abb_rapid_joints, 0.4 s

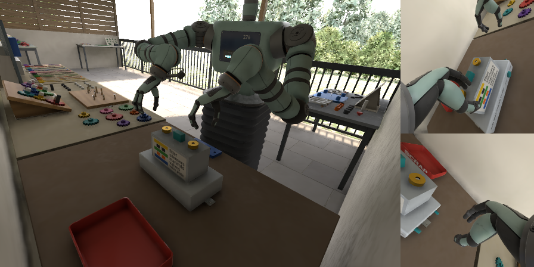R joints 66 43 -63 105 71 -108 118, 525 -114 950, 0 0 -100, 98 -21 0, 39, tips 13 14 104, 20 66 105, 5 66 105. L joints 39 20 -11 103 74 -112 32, 524 131 968, -1 0 -100, -78 62 1, 39, tips 13 -14 104, 20 -66 105, 5 -66 105. Torso joints 285. Base. Camera 953 401 1185, -75 -50 -44, -58 81 7
T_ROB_R: MoveAbsJ [66.0,42.8,-62.8,105.4,70.8,-107.7,118.1], vmax, fine, tool0;
T_ROB_R: g_MoveTo 39.2;
T_ROB_R: Set_thumb [12.8,14.2,104.3];
T_ROB_R: Set_index [19.8,65.6,105.1];
T_ROB_R: Set_middle [5.2,66.4,104.9];
T_ROB_L: MoveAbsJ [39.4,20.4,-10.8,102.7,74.3,-112.3,31.9], vmax, fine, tool0;
T_ROB_L: g_MoveTo 39.1;
T_ROB_L: Set_thumb [13.0,-14.2,104.3];
T_ROB_L: Set_index [19.7,-65.6,105.1];
T_ROB_L: Set_middle [5.3,-66.3,104.9];
Set_torso [284.6];
Set_base [0.0,0.0,0.0];

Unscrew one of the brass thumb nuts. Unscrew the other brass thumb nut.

T_ROB_R: MoveAbsJ [74.0,25.1,-64.4,86.6,72.5,-113.2,124.6], vmax, fine, tool0;
T_ROB_R: g_MoveTo 40.2;
T_ROB_R: Set_thumb [12.8,12.6,104.3];
T_ROB_R: Set_index [19.8,65.8,105.7];
T_ROB_R: Set_middle [5.2,64.5,105.3];
T_ROB_L: MoveAbsJ [48.6,20.1,-7.3,80.6,82.0,-106.2,3.8], vmax, fine, tool0;
T_ROB_L: g_MoveTo 39.9;
T_ROB_L: Set_thumb [12.9,-12.6,104.3];
T_ROB_L: Set_index [19.8,-65.4,106.1];
T_ROB_L: Set_middle [5.3,-66.0,105.8];
Set_base [0.0,0.1,0.0];
